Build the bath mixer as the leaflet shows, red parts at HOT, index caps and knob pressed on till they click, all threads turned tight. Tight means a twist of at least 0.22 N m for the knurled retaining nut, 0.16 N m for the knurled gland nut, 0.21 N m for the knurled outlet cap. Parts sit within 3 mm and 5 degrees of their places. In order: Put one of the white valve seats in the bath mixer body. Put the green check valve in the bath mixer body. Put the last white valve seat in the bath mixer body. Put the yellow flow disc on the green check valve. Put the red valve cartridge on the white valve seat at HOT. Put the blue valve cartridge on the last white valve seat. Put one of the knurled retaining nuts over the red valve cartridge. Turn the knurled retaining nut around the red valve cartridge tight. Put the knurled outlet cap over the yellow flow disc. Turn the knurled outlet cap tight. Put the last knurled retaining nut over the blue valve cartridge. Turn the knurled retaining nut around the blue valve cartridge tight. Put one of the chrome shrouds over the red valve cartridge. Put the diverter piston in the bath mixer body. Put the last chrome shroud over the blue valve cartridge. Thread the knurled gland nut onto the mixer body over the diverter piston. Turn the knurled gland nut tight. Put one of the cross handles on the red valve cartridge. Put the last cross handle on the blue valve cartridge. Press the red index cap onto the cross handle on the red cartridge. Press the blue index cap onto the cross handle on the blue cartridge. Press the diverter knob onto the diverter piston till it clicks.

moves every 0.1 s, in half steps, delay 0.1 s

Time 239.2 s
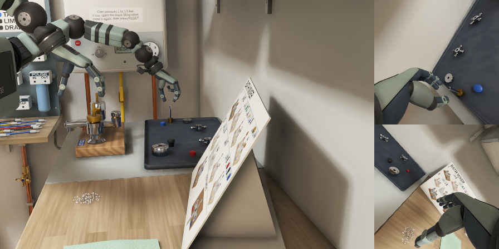C515 R438546497500600500600500499081t513490603i518589604m503590605r489590602e378488443 L483585655500600500401500512026t513480605i520441605m505442605r492466556e393513663

hold
L498514494
L498530490
L498542488
L500548488
L500548488
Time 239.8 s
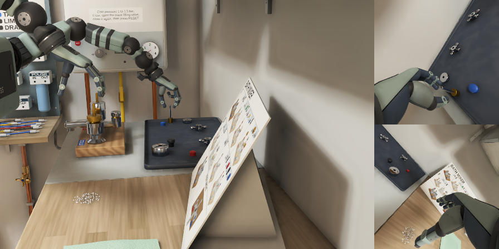C515 R438546497501600500600499499081t513490603i518589604m503590605r489590602e378488443 L483592654500600500401500512026t513480605i520441605m505442605r492466556e394515663

L500544490
L498536492
L496528496t500497500i500501500m500502500
L498516498t500494500i500504500m500505500
Lt500494500
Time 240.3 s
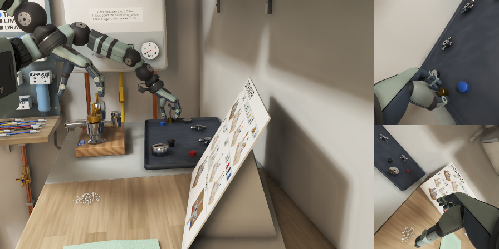C515 R438546497501600500600499499081t513490603i518589604m503590605r489590602e378488443 L483603652500600500401500512024t513479605i520441605m505443605r492466556e398520662

Lt500495500i500504500m500505500
Lt500495500i500504500m500505500
Lt500499500i500504500m500501500
Li500505500
Li500505500
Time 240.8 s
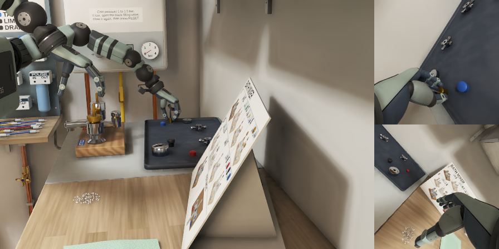C515 R438546497501600500600499499081t513490603i518589604m503590605r489590602e377488443 L484603652500600500401500512014t513474605i520448605m505447606r492466556e398520662

Lt500495499i500501500m500503499
Lt501490497i499501499m500505498r500500499
Lt501488496i499502498r500500497
Lt501489497m500505498
Li499504499
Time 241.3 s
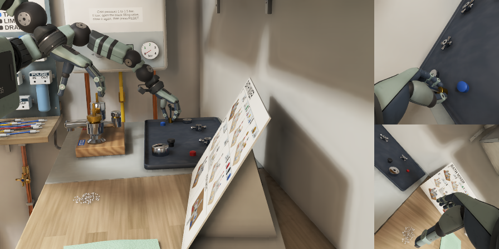C515 R438546497501600500600499499081t513490603i518589604m503590605r489590602e378488443 L484603652500600500401500512012t513472604i520448605m505447605r492466554e398520662

L496496498t500491498i499505499m500506498r500500498
L492480494500502500500r500500498
L484462488500508500500t500490497r500500498
L466448468500522500500r500500498
L446444448500534500500r500500498
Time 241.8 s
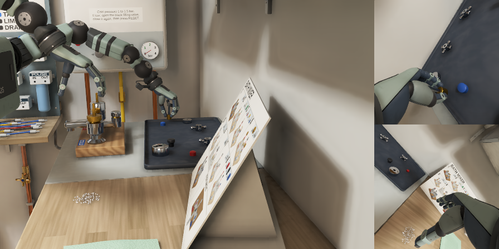C515 R438546497500600500600500499081t513490603i518589604m503590605r489590602e378488443 L481598650500600500401500517012t513473605i520448605m505448606r492466551e396518663

L430448434500542500500t500489497r500500498e450490524
L422454426500548500500t500488496i499506498m500507497r500499498
L420458422500552500500
L418460420500554502500r500499499
L418462418500554502500r500499499
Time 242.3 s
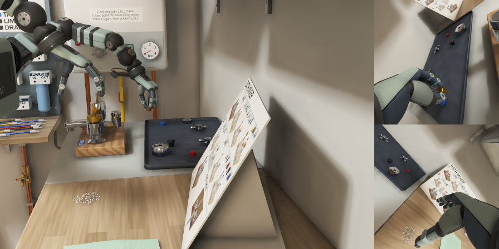C515 R438546497501600500600499499081t513490603i518589604m503590605r489590602e377488443 L462585631501600500418501557012t513472605i520449605m506448605r492465548e382515669

L418462420500554500500
L418460420500552500500
L418460420502552502500
L418462420502554502500
L420464420500552502500
